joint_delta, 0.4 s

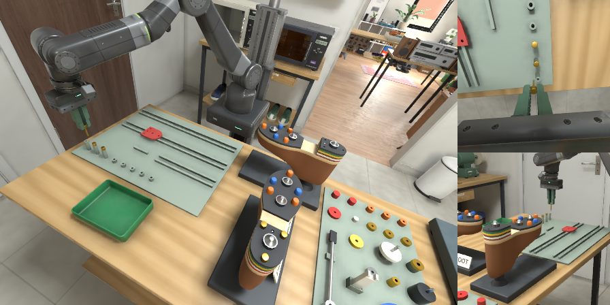R joints 21 56 48 0 75 -111, 662 -299 110, 0 0 -100, 100 0 0, 10. Torso joints 412. Base. Camera 982 286 541, -72 -22 -66, -42 89 15

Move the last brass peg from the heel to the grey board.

R494517493478484512491 B500500500
